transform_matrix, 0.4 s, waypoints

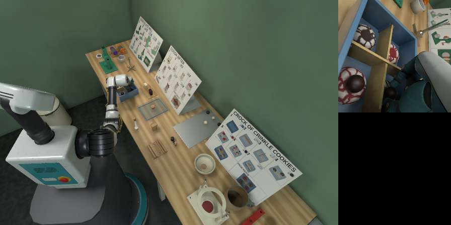R 669 -190 38, 7 -25 -96, 97 25 0, 10, tips 15 29 125, 16 63 126, 7 45 67, -10 41 59, -22 41 54. Base. Camera -345 -441 1072, 60 -3 -80, -4 -100 0
matrix: -0.241 0.968 0.069 0.669 0.934 0.251 -0.253 -0.190 -0.263 0.004 -0.965 0.038; gripper: 0.010; thumb: 0.015 0.029 0.125; index: 0.016 0.063 0.126; middle: 0.007 0.045 0.067; ring: -0.010 0.041 0.059; little: -0.022 0.041 0.054
base: 0.000 0.000 0.000

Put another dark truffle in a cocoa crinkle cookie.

matrix: -0.241 0.968 0.070 0.669 0.934 0.251 -0.253 -0.190 -0.263 0.004 -0.965 0.038; gripper: 0.014; thumb: 0.015 0.025 0.125; index: 0.015 0.067 0.126; ring: -0.010 0.041 0.060; little: -0.021 0.040 0.054
